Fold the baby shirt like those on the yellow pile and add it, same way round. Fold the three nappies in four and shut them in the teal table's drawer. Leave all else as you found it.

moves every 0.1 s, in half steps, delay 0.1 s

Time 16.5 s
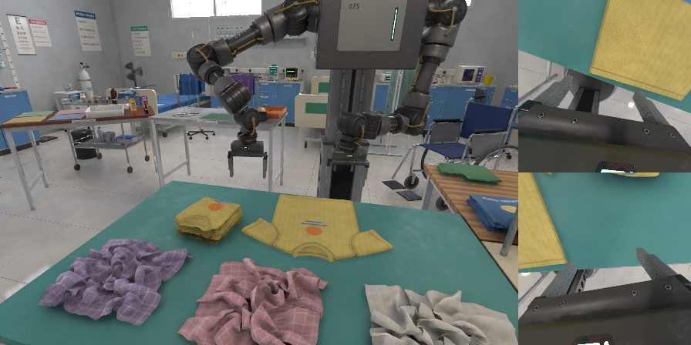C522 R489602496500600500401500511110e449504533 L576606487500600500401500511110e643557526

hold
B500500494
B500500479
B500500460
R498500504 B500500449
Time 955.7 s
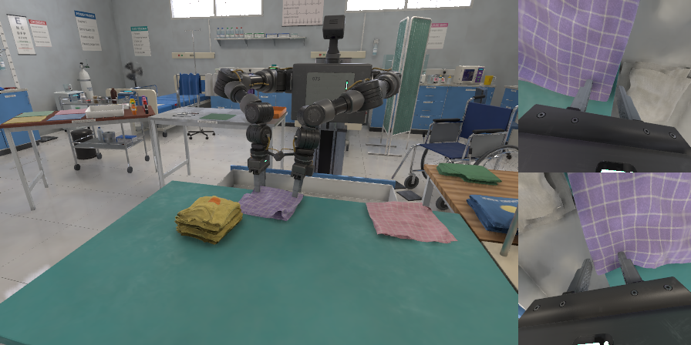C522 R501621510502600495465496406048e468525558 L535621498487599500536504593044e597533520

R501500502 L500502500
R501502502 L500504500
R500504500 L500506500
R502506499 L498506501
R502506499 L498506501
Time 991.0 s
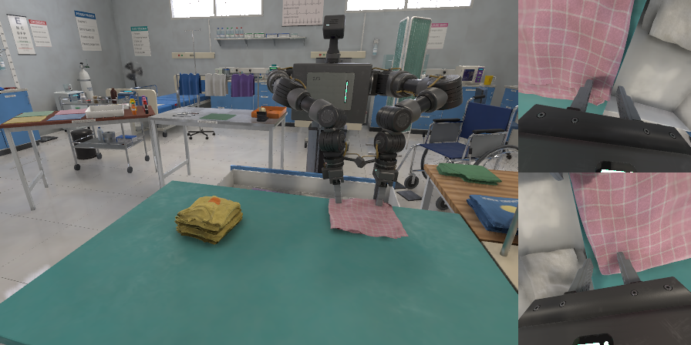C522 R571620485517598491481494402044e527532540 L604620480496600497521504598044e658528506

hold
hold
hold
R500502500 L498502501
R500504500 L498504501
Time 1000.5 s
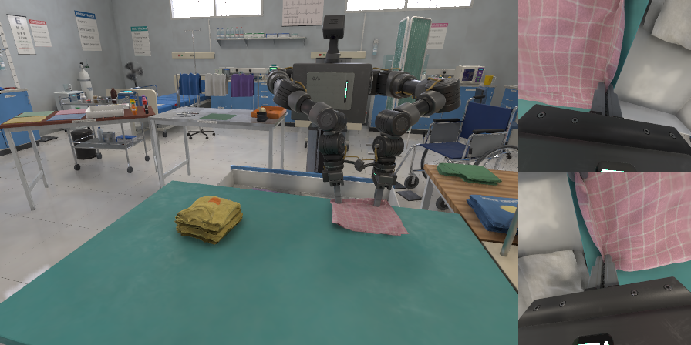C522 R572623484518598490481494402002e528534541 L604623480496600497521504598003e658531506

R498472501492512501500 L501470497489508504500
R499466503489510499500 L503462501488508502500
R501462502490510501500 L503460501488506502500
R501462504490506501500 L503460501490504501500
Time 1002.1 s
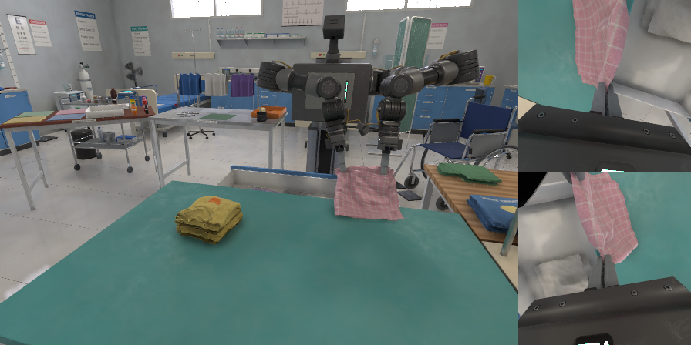C522 R576594492518593468471474408002e510517542 L608594485493597475526526593003e669507510

R521460544 L521460537497500499500e517454518
R524462545497500497500 L524460540497500497500e515448520
R525466544497500497500 L524466540497500497500e511454520
R524474539497500497500 L522474535497500497500
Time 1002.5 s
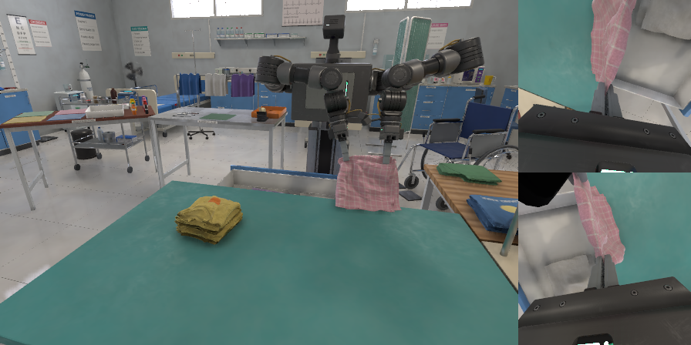C522 R580587499520592466470472409002e510512543 L612587491494596473526528592003e672498513

R520484533497500497500 L520484529
R517498526 L518498523499500498500
R515510520499500496500 L517510518499498496500
R514524516 L515522514
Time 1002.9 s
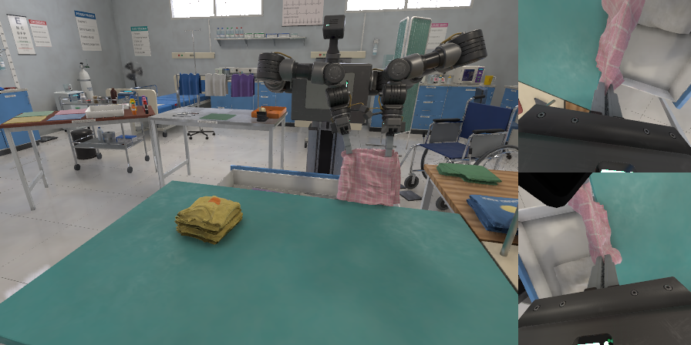C522 R584583506522591464470471409002e510510543 L616583497495596471527529592003e675494515

R513532515497500499500e507518496 L513532515497500497500
R513540515497500499500e509522495 L515540512
R515544512497500499500e509526495 L515546512497500499500
R512546511497500499500 L513546508
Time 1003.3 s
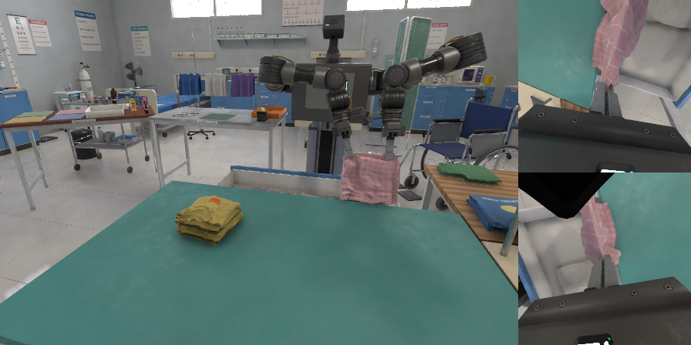C522 R587588509523590463469470410002e512513542 L618588500497595470527530591003e675497514

R510544509 L511544509499500496500
R506536506 L508536506
R504528505499500498500 L506528504
R501516504
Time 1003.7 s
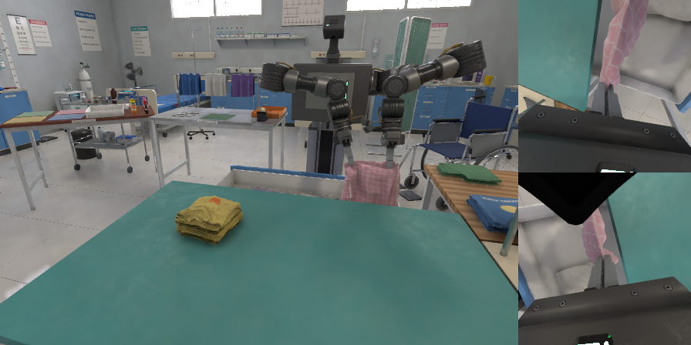C522 R589597510524589462469469410002e514519541 L620597502498595469527530591003e674503512

L503506501
hold
hold
hold
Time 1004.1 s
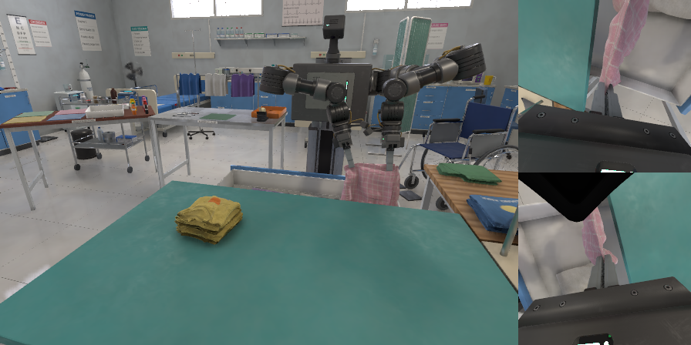C522 R589599511524589462469470410002e513521541 L621599502498595469527530591003e674504512

L500500500
hold
hold
hold
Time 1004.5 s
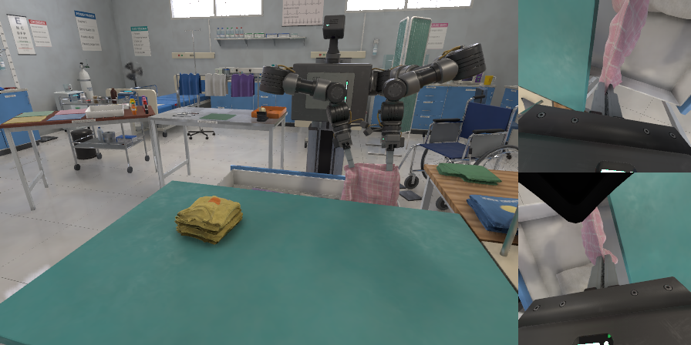C522 R589599511524589462469470410002e513521541 L621599502498595469527530591003e674504512

hold
hold
hold
hold
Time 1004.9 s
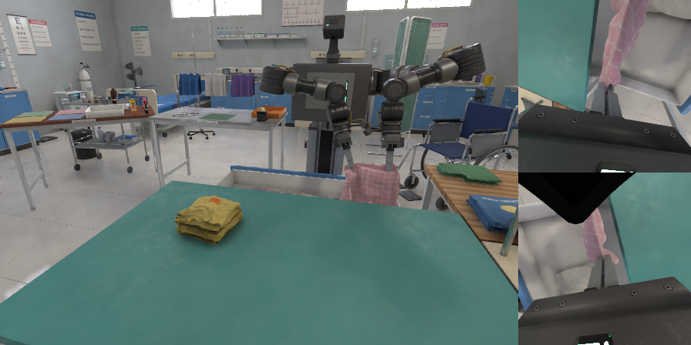C522 R589599511524589462469470410002e513521541 L621599502498595469527530591003e674504512

hold
hold
hold
hold
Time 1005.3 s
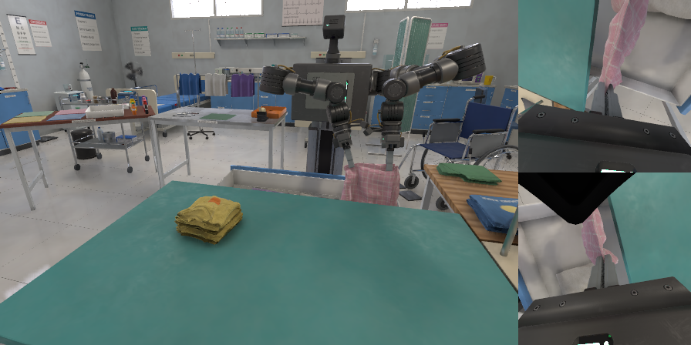C522 R589599511524589462469470410002e513521541 L621599502498595469527530591003e674504512

hold
hold
hold
hold
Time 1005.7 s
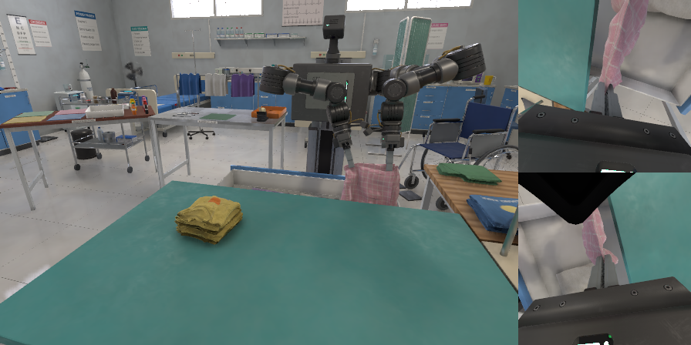C522 R589599511524589462469470410002e513521541 L621599502498595469527530591003e674504512

hold
R499500498 L499500498
R497502491 L497502491498500501500
R492506484498500501500 L494506483
R489512472496500499500 L491512473496500501500
R487514467 L487514467496498499500
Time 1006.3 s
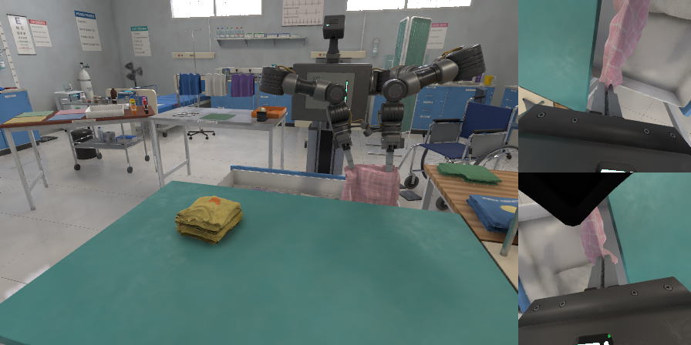C522 R588599509524589461469469410002e513521541 L620599500498595468527531591003e674505511

R485516461496502499500 L485518463494500500500e485512492
R485518461494502500500 L482518460
R485520461 L485520461494500502500
R488520464494500500500 L488520464494500502500
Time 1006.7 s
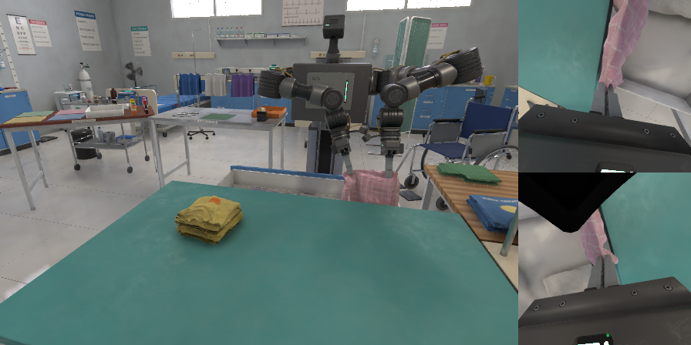C522 R586603502524588458469466411002e511524541 L617603493498594465527534590003e671508510

R489518468494500500500 L490520470494500502500
R492518475494500500500 L492518475494500502500
R492518484494502502500 L492518484
R496516489 L496516489494500502500
